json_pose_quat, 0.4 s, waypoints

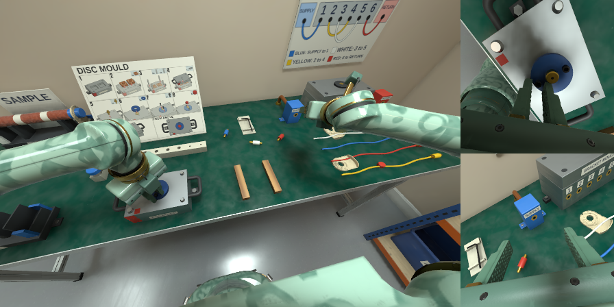R 553 -389 172, 76 -32 -56, -39 -92 -1, 77. L 401 149 87, 0 0 -100, 73 -68 0, 16. Base. Head -12 51. Camera 184 -16 488, 62 -13 -78, -21 -98 0
{"right": {"position": [0.553, -0.389, 0.172], "rotation": [0.087, 0.866, -0.180, 0.459], "gripper": 0.077}, "left": {"position": [0.401, 0.149, 0.087], "rotation": [0.000, -0.917, -0.399, 0.000], "gripper": 0.016}, "base": [0.000, 0.000, 0.000], "head": [-0.208, 0.889]}

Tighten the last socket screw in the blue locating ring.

{"right": {"position": [0.553, -0.389, 0.173]}, "left": {"rotation": [0.000, -0.921, -0.391, 0.000], "gripper": 0.000}}
